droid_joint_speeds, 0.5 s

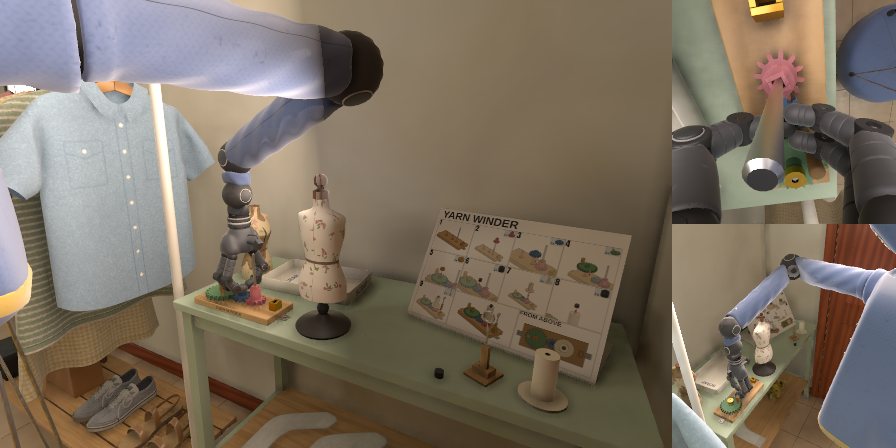R joints 92 7 -113 102 -68 -3 2, 630 125 53, -1 -1 -100, -100 -4 1, 7, tips 0 -17 159, 15 9 159, -15 15 160. Torso joints 773. Base. Camera 130 -736 469, 69 69 -24, 70 -71 -1

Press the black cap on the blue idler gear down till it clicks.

[0.03, 0.01, 0.04, 0.09, -0.04, 0.00, 0.08, 0.87, 0.000, -0.006, 0.001, 0.000, 0.018, 0.002, 0.000, 0.010, 0.001, 0.000, 0.000, 0.000, 0.000]
